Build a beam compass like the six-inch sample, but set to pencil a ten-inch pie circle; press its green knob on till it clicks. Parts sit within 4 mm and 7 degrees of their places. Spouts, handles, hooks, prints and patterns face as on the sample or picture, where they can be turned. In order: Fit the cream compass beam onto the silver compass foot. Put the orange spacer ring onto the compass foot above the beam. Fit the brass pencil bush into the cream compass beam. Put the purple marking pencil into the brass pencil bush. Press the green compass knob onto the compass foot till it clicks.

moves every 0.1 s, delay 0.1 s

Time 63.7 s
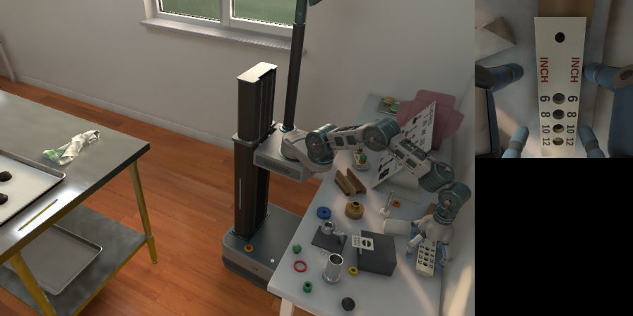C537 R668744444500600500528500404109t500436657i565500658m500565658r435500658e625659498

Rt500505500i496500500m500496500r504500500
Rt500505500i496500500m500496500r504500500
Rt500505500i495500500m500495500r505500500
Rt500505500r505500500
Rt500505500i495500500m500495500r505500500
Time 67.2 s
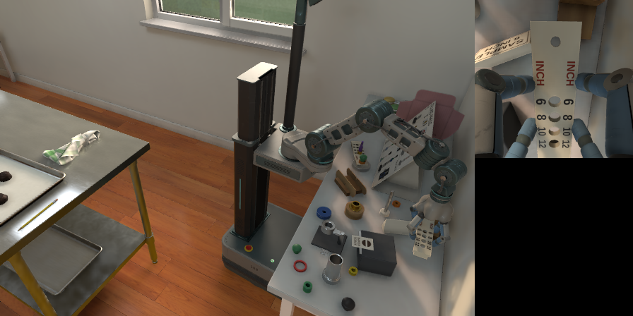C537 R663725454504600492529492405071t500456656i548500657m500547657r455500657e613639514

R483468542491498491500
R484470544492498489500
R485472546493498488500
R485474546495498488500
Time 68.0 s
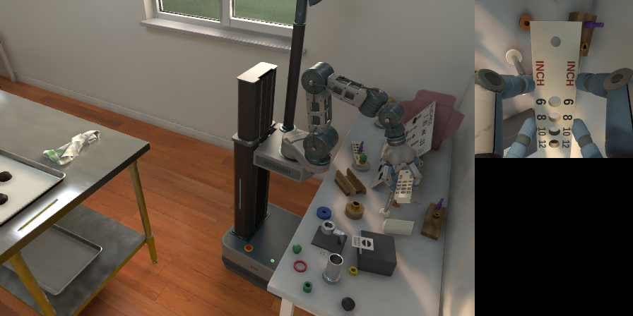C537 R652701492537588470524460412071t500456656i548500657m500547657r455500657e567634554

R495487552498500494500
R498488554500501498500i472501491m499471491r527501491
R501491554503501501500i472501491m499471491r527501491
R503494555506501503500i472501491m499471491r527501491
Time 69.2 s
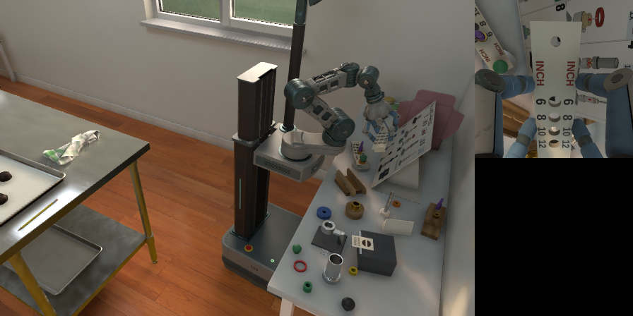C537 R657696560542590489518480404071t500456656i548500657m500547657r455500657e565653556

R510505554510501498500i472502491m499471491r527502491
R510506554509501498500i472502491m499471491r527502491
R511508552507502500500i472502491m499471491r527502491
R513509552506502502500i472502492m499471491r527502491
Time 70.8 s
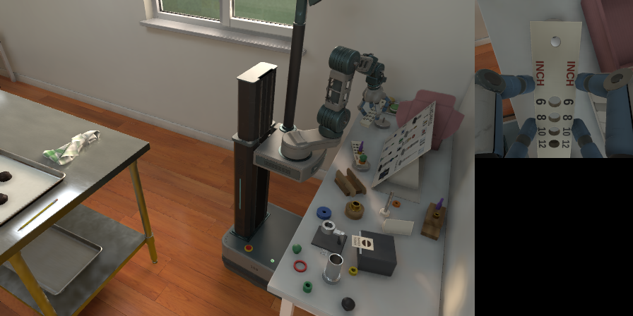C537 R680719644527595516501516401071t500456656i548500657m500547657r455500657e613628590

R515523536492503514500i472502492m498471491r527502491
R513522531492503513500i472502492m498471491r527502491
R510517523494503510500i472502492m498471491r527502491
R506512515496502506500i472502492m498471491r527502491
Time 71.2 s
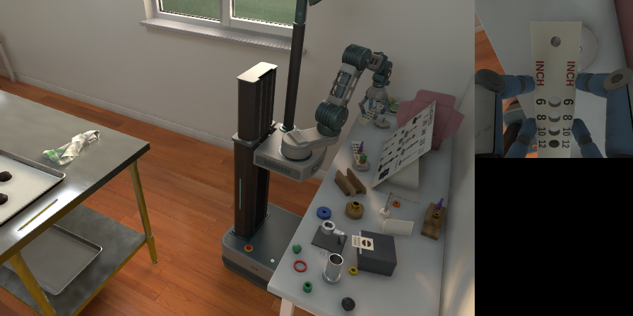C537 R686729659505600504494504400071t500456656i548500657m500547657r455500657e632636613

R502505506i472502492m498471491r527502491
R501501501i472502492m498471491r527502491
Ri472502492m498471491r527502491
Ri472502492m498471491r527502491
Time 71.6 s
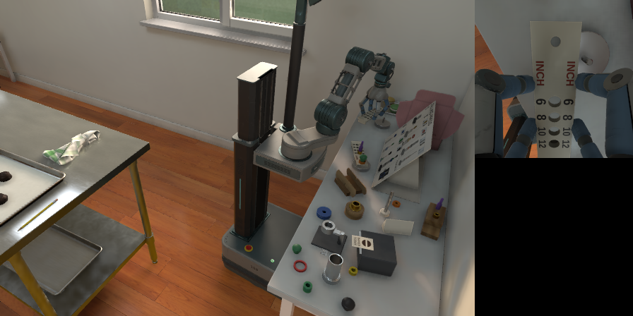C537 R688732663500600500492500400071t500456656i548500657m500547657r455500657e637640619

R500500499i472503492m498471491r527502491
R501501493i472503492m498471491r527503491
R503502484i472503492m498471491r527503491
R505503474i472503491m498471490r527503490
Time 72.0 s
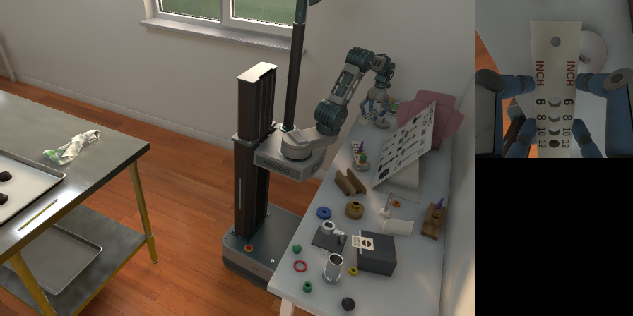C537 R688733660500600500492500400071t500456656i548500657m500547657r455500657e637639617

R506505469i472503491m498471490r527503490
R505507475i472503492m498472491r527503491
R502508486i472503491m498472491r527503491
R500509495i472503491m498472490r527503491
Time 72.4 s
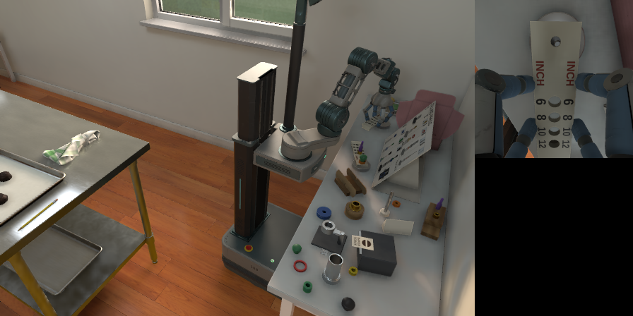C537 R690736650500600500492500400071t500456656i548500657m500547657r456500657e638638611

R500509499i472503491m498472490r527503491
R500511500i472503491m498472490r527503491
R500514500i472503491m498472491r527503491
R500515500i472503491m497472491r527503491
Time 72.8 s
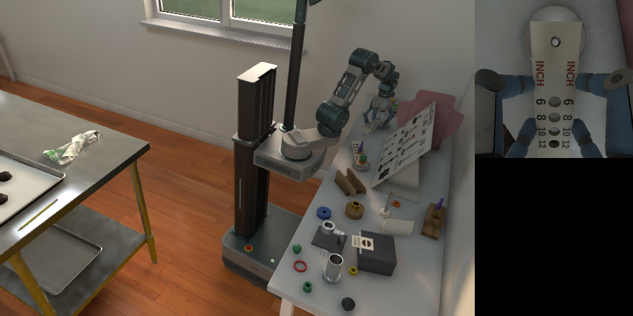C537 R690741650500600500492500400071t500456656i548500657m500546657r456500657e640639612

R500514500i472503491m497472491r527503491
R500508500i472503491m497472491r527503491
Ri472503491m497472491r527503491
Ri472503491m497472491r527503491
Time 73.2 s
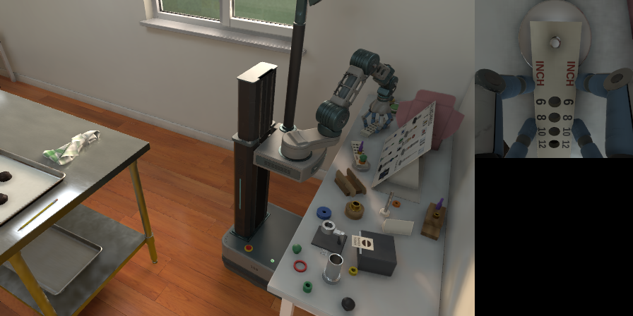C537 R690745650500600500492500400073t500456657i549500657m500547657r454500657e641641613

Ri472503491m497472491r527503491
Rt500513497i479502494m498478494r520502494
Rt500504499i493501499m499493499r507501499
Rt500499500i501500500m500501500r499500500
Rt500497500i503500500m500503500r497500500
Rt500495500i504500500m500505500r496500500
Rt500490500i508500500m500508500r491500500
Rt500490501i509500500m500509500r490500500
Rt500494501i504500500m500504500r494500500
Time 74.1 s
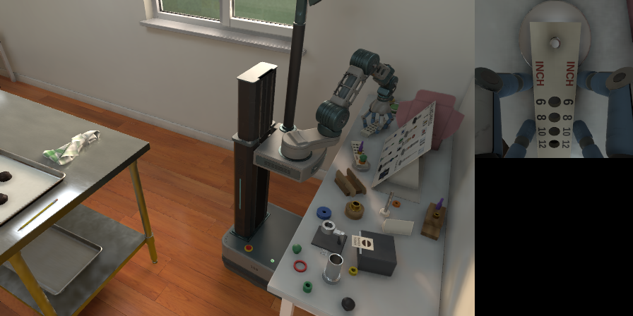C537 R690745650500600500492500400083t500450657i553500657m500552657r450500657e641641613

R500499499t500506500i493500500m500493500r507500500
R499493499t500512500i488500500m500488500r512500500
R497485498t500512500i488500500m500488500r512500500
R487477494500500497500t500512500i488500500m500488500r512500500
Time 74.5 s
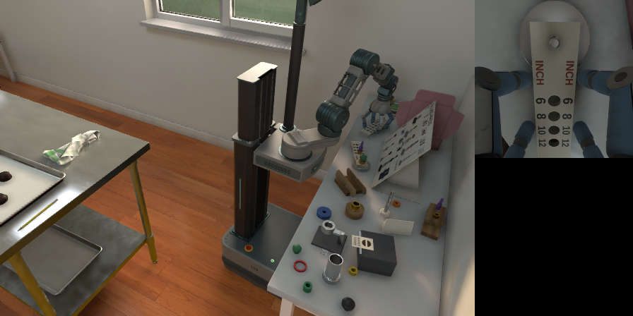C537 R690743649500600500492500400081t500450657i552500657m500551657r450500658e640640613

R476472487501501494500t500512500i488500500m500488500r512500500
R469469478502503492500t500511500i488500500m500488500r512500500
R468469472503504491500t500505500i494500500m500495500r505500500
R470471466504505490500t500503500i495500500m500495500r504500500
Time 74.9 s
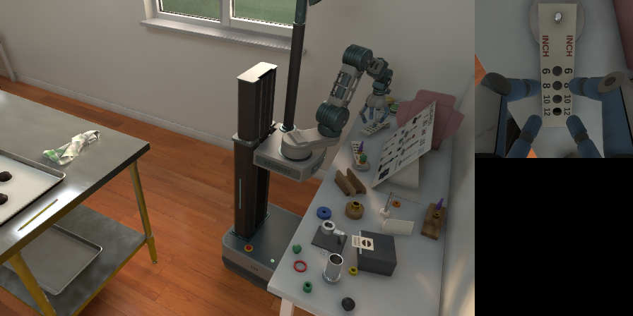C537 R680731643510599502489503401049t500467657i536500658m500535658r466500658e621630599

R471474461505505489500t500502499i497500499m500496499r504500499e446495441
R475478456506506488500t500508497i488500496m500488496r512500496
R479483455506507488500t500503499i496500499m500496499r504500499
R486489465505506491500t500506498i490500496m500490496r510500496e473514443
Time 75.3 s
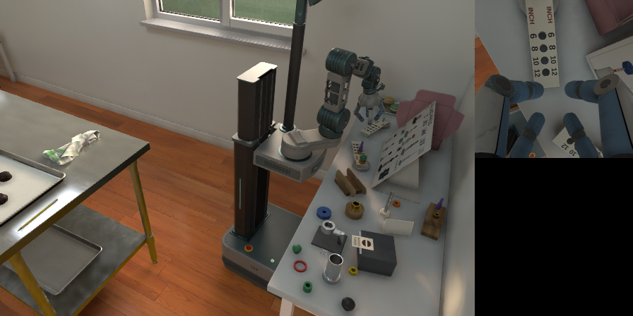C537 R668720626528595509483514403037t500472656i529500656m500528656r473500656e597631574

R492494476503503494500t500496502i504500502m500505502r495500502e502507449
R496496481502502496500e517500454
R494496483502503496500e516499461
R493496484502503496500e511499467
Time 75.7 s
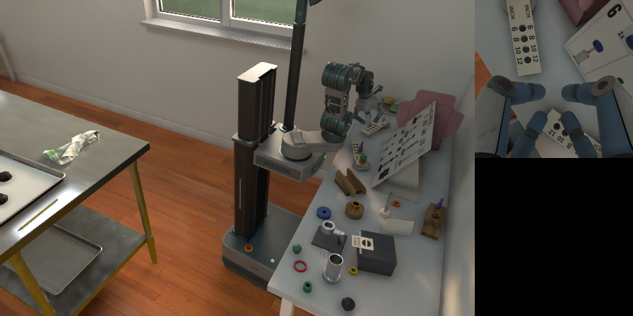C537 R665717616538592512479521404041t500470657i530500657m500530657r471500657e600633553

R493496481502503496500e507499468
R492494469503504495500e500500458
R489492457503506495500e489499452
R487492450503507499500e474500457
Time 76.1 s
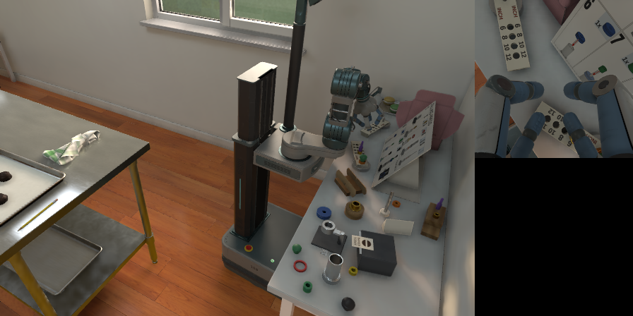C537 R663715607545589513476526406043t500469657i531500657m500531657r469500657e601633541

R487493449502508502500e461500465
R489493449501508503500e452499475
R490495448501508504500e447499485
R490496447502508504500e444499494
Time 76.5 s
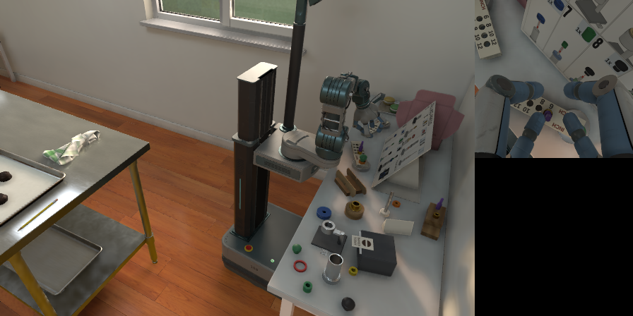C537 R656712583546588510464529411043t500469657i531500657m500531657r469500657e580633524

R491496447503509503500e443498504
R492497447503509502500e448496515
R492498447503509501500e456494523
R493500446504509501500e466494526
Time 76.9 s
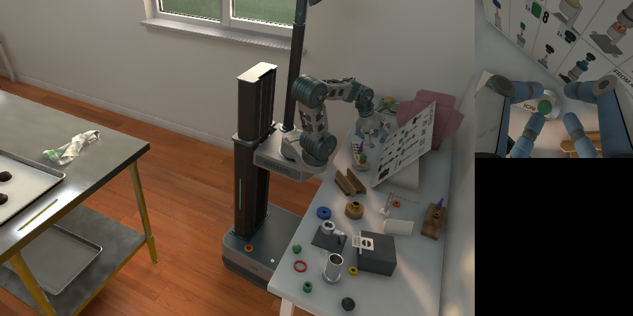C537 R653710563544590509454531417043t500469657i531500657m500531657r469500657e562632527

R494501446504510500500
R496502446505511499500
R496504446505511499500
R498507446505511498500
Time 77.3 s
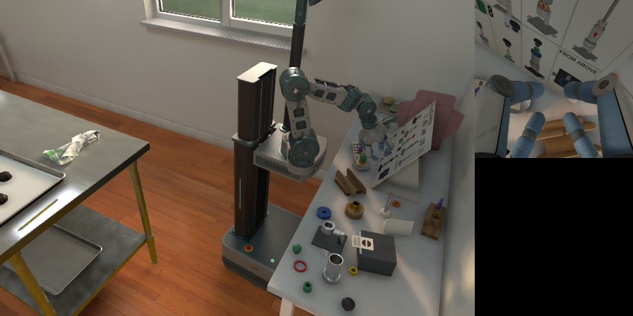C537 R650711537545589508441536428043t500469657i531500657m500531657r469500657e552630539

R501510448505512498500
R504513452505514501500
R506516458506514505500
R509518468506512509500
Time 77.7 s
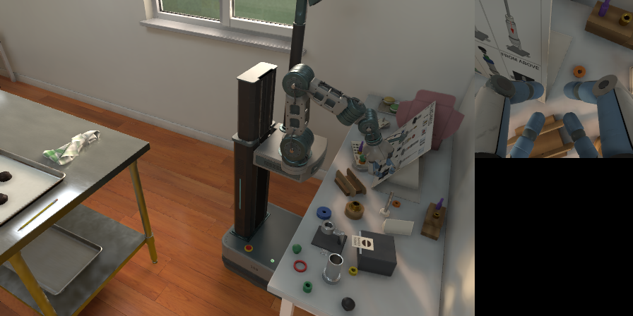C537 R650715516546588507429542443044t500469657i531500657m500531657r469500657e562628537

R510518479507510512500
R512519488507510514500
R513520493506510515500
R514521498505510514500
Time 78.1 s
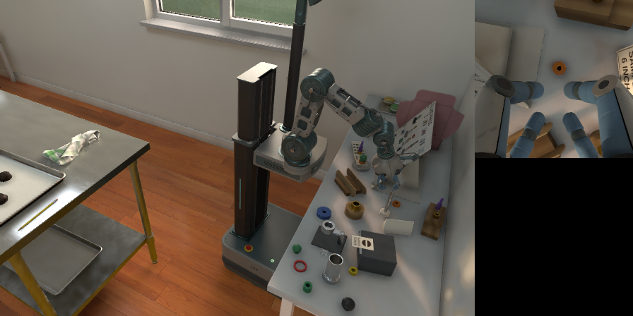C537 R653723508533594510416535458044t500469657i531500657m500531657r469500657e575629530

R513520501504509513500
R509516503503507510500
R507511503502504506500
hold
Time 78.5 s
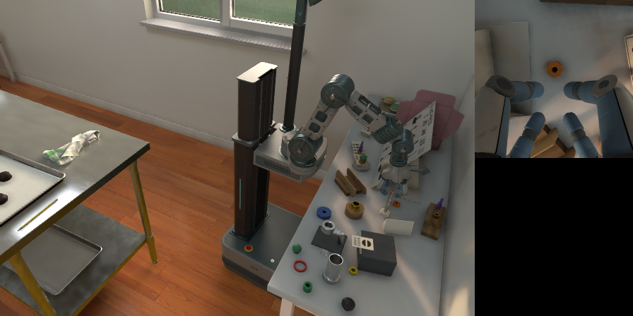C537 R658731508517598514406520471044t500469657i531500657m500531657r469500657e590632525

hold
hold
R500500500
R500501500500501500500
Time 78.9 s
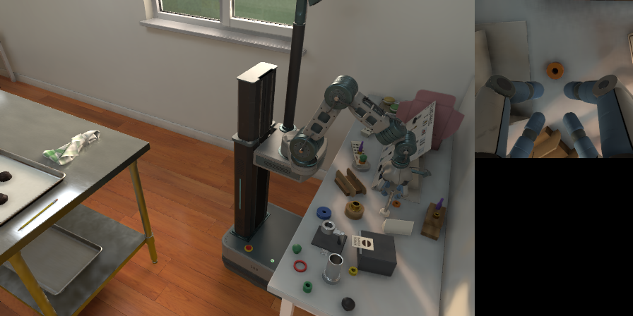C537 R659732508515598515406519473044t500469657i531500657m500531657r469500657e593633525

R500503498499503501500
R501505495498505502500
R502509492497508503500
R503513490496512504500
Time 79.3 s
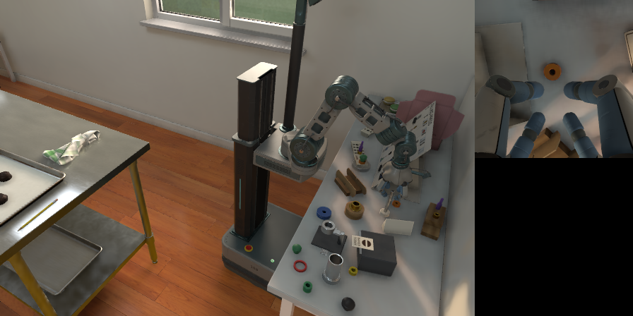C537 R659734506514598512404516478044t500469657i531500657m500531657r469500657e595633524

R505514492495513505500
R508514496495510505500
R512515500497505506500
R514516503499501506500
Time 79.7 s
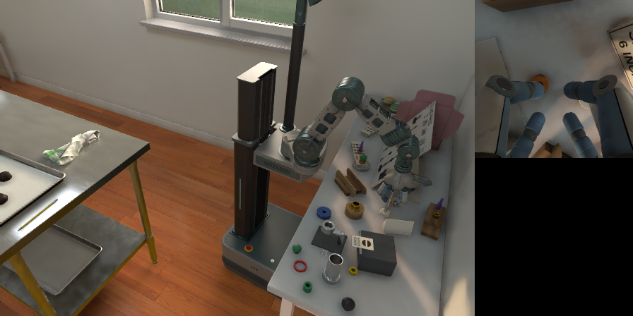C537 R661739503509599505401509492044t500469657i531500657m500531657r469500657e600634524

R514516505500496505500
R512513505500491503500
R509510503500491501500
R506507502500493500500
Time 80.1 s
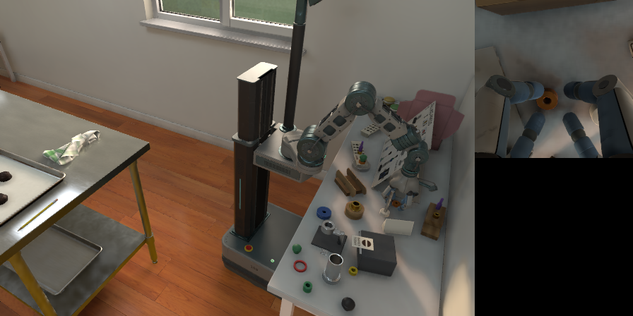C537 R667746505501600505401502485044t500469657i531500657m500531657r469500657e612639523

hold
R500501500500499500500
hold
hold
Rt500505500i497500501m500496500r504500500
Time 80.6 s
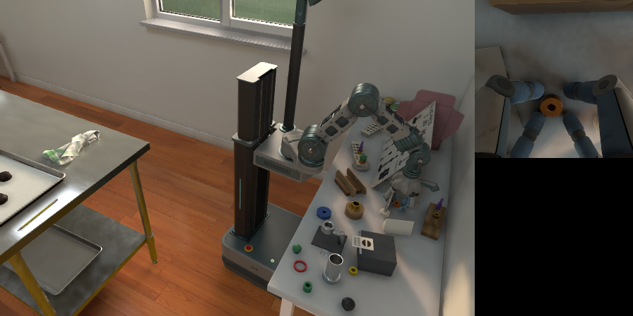C537 R668748505501600505402502480044t500469657i531500657m500531657r469500657e613639523

hold
Rt500505500i496500500m500496500r505500500
Rt500505500i495500500m500496500r505500500
Rt500505500i495500500m500496500r505500500
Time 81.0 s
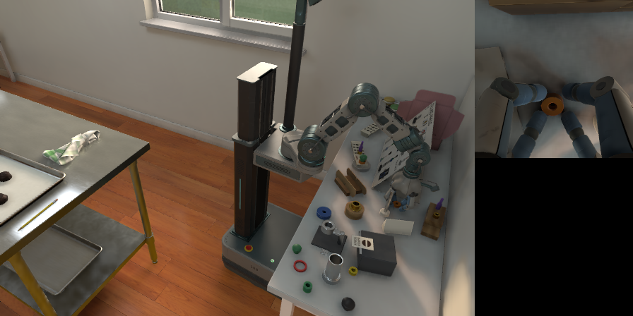C537 R668747505501600504402502480034t500474657i528500657m500528657r474500657e613639523

Rt500505500i495500500m500496500r505500500
Rt500505500i496500500m500496500r505500500
Rt500505500i496500500m500495500r505500500
Rt500502499i497500499m500496499r504500499
Rt500506496i490500495m500490495r510500495
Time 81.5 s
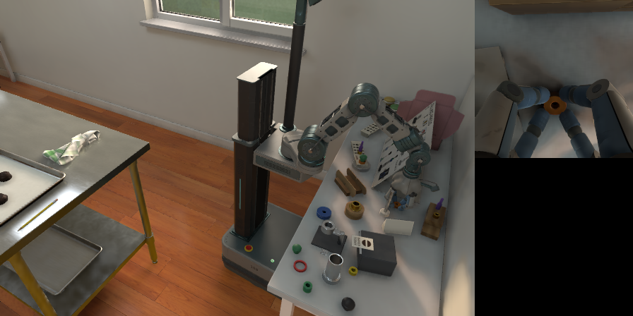C537 R668747505501600505402502480025t500479658i523500658m500524658r478500658e613639523

Rt500511494i483500492m500483491r517500491
Rt500512494i483500491m500482491r518500490
hold
hold
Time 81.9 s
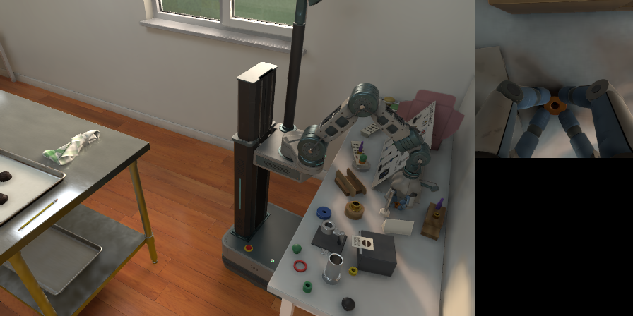C537 R668748505501600505402501480023t500480657i522500657m500523657r479500657e613639523

Rt500505497i492500496m500491496r509500496
Rt500499500i500500501m500501500r500500501
Rt500498500i502500500m500502500r498500500
Rt500496500i504500500m500504500r496500500
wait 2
Ri503500500
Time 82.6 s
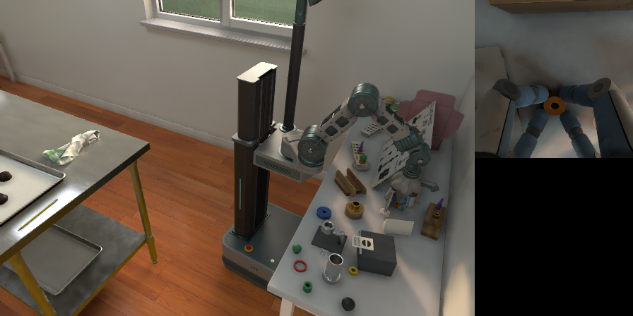C537 R668748505501600505402501481032t500476657i526500656m500526657r475500657e613639523

hold
R500501500i502500501m500501500
R500502500499500500500
R500503500t500503501i498500501m500497501r505500500
Ri498500501
Rt500504500i497500501m500496500r505500500
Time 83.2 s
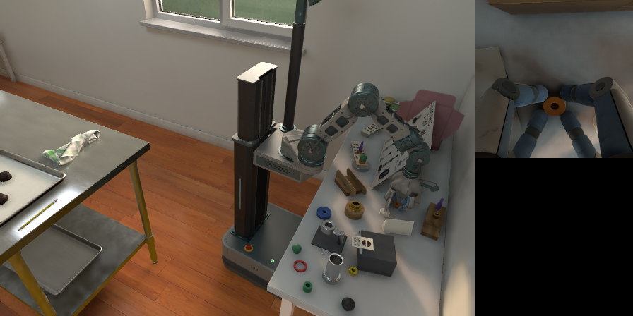C537 R668748505501600504402501481030t500477657i525500657m500526657r477500658e613639524

R501503501500500500500t500505500i497500501m500495500r505500500
Rt500501500i501500501m500499500r501500500
Rt500505497i494500497m500493497r508500496
Rt500509495i487500494m500486493r515500492
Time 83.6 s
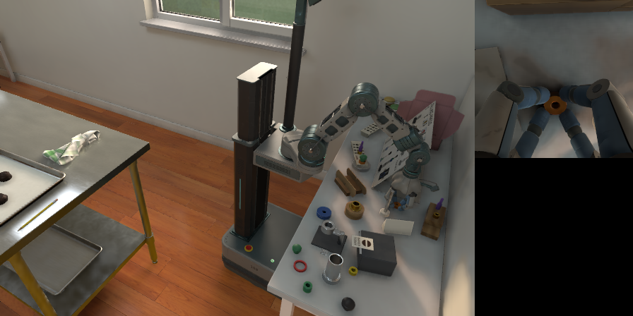C537 R668748505500600503402501481026t500479658i524500657m500524658r479500658e614639524

Rt500512494i482500491m500482491r519500490
Ri483500492
hold
hold
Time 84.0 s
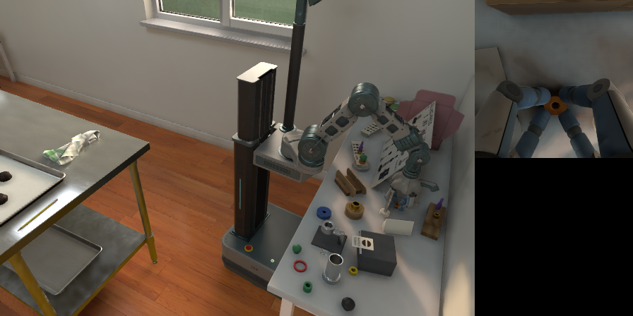C537 R668748505500600503402501481023t500480657i522500656m500522657r480500657e614639524

R499499501501501500500
R497495500502502499500
R494490499503506498500
R491487498503509498500
R490487498502506497500
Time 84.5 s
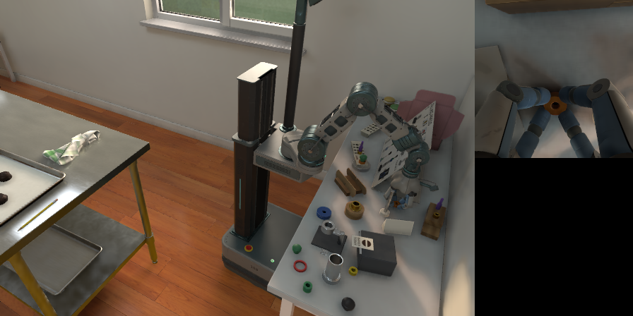C537 R666745505502600506401503487023t500480657i522500656m500522657r480500657e609637523

R490489499501502497500
R494493500500500498500
hold
R501500500500500500500
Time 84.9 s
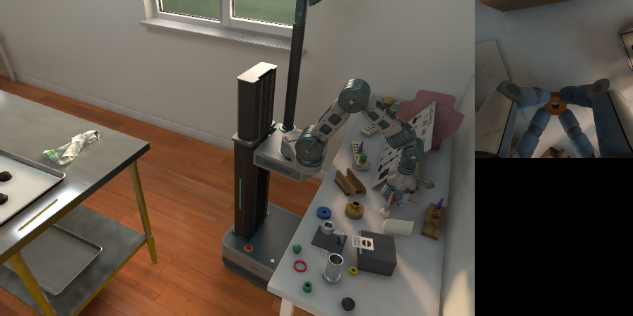C537 R663741505506600506401507491023t500480657i522500656m500522657r480500657e604635524

R500500500
R499499500
R496495500501499498500
R492490501502497496500
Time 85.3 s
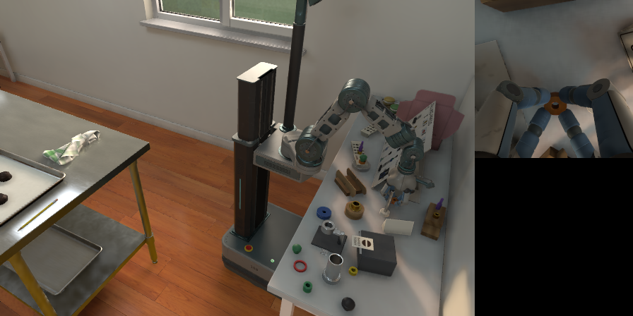C537 R663741505506600507401507491023t500480657i522500656m500522657r480500657e603635524

R490486502503493494500
R490482504504488493500
R488472506503485492500
R485462508501485490500
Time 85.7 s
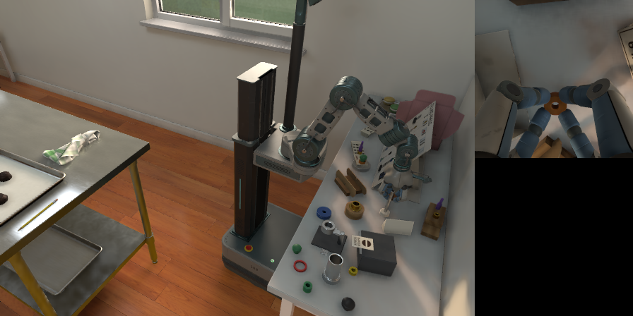C537 R659734506514598512404517478023t500480657i522500656m500522657r480500657e592632525

R485458514497488487500e450491517
R487460521494490486500
R491466531492491486500
R496472540492491487500
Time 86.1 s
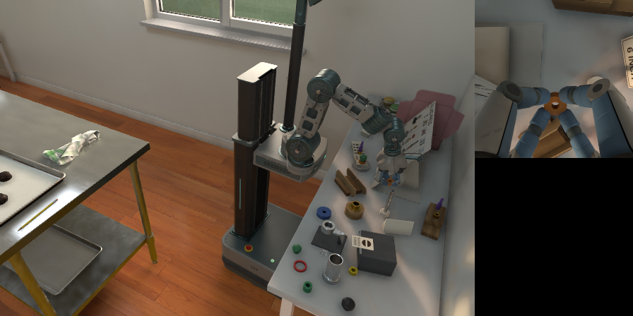C537 R654719512529595510412530462023t500480657i522500656m500522657r480500657e575629532

R501478546494492491500
R503482550496492497500
R506487553497492501500
R507490554498492503500
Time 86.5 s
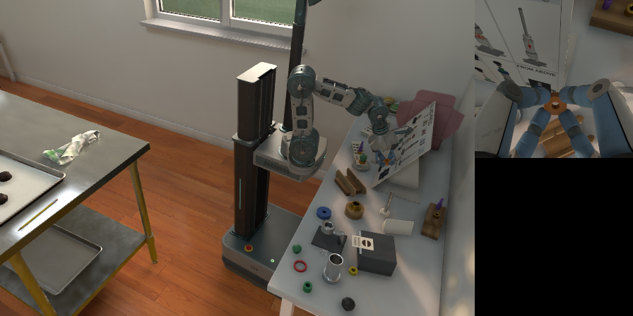C537 R654708531540591505423537448023t500480657i522500656m500522657r480500657e559630539

R508492554498492503500
R509494554497492502500
R509496555497492501500
R509498555498492501500
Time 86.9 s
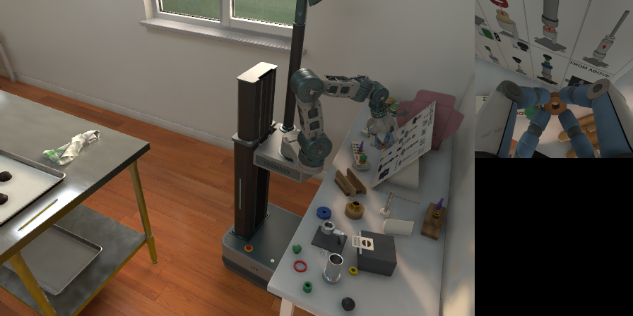C537 R657705554536593506428532438023t500480657i522500656m500522657r480500657e565631533

R510499554498493501500
R511501554498493499500
R511502554498493498500
R510503554499493498500
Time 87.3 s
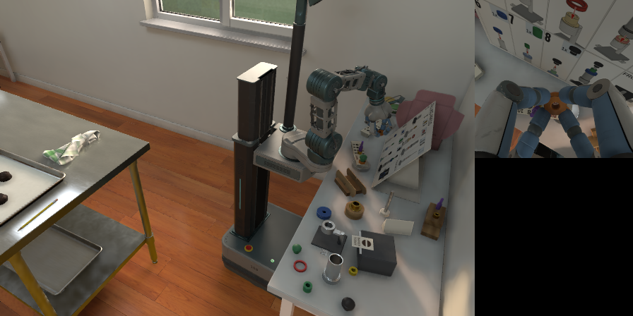C537 R663704580535593507436529429023t500480657i522500656m500522657r480500657e585629535

R510505553499493497500
R511507553499492496500
R512508553500492495500
R512510553501493495500
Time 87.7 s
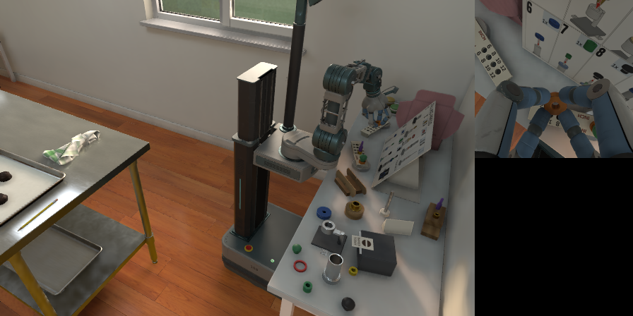C537 R668707603538592509446530422023t500480657i522500656m500522657r480500657e599629547

R513512551501493496500
R515513551500492498500
R517515549498492503500
R520517548496493508500e532514551
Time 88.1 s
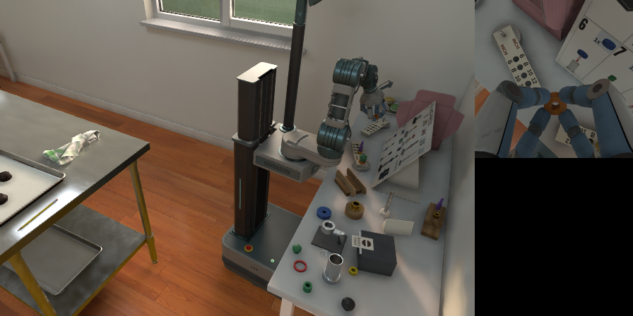C537 R673711623541590512455532417023t500480657i522500656m500522657r480500657e608629560

R524519546495493512500
R528521543494492514500
R533522541494492514500
R535522537494493513500
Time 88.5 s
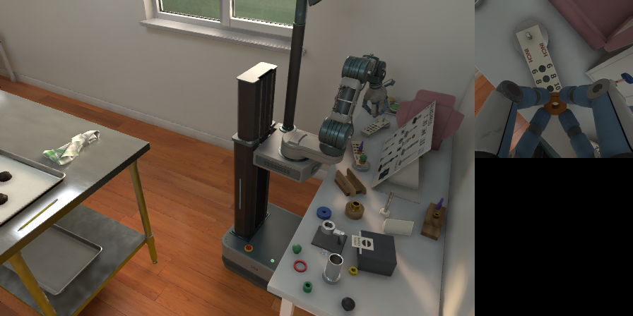C537 R684721645521597508461516409023t500480657i522500656m500522657r480500657e630640589

R536521532495494512500
R534520528496494510500
R527516519497496507500
R518510511499497505500
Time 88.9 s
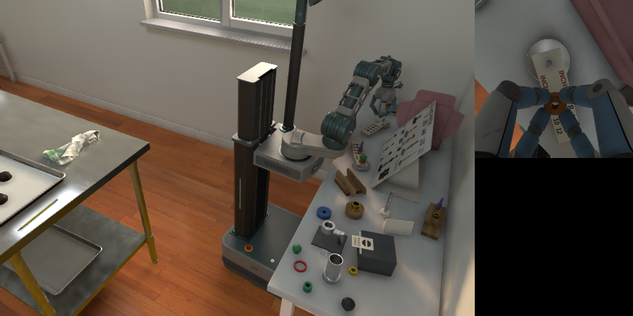C537 R697729657505600501467503406023t500480657i522500656m500522657r480500657e645651604

R510504505500499502500
hold
R500499500
hold
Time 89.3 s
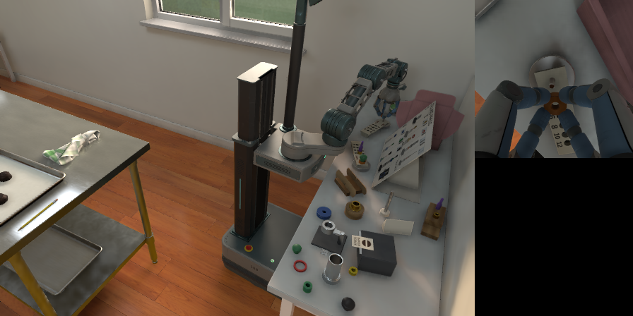C537 R702732660500600500469500405023t500480657i522500656m500522657r480500657e651657610

hold
hold
R504501503
R508503507501500501500
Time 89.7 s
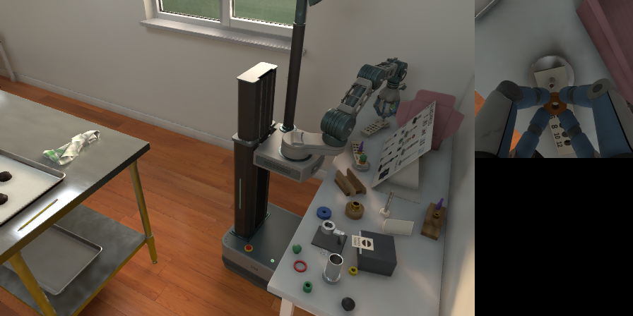C537 R702732660500600500469500405023t500480657i522500656m500522657r480500657e651656610

R509506508
R507507506501500501500
R503508503
R502508501
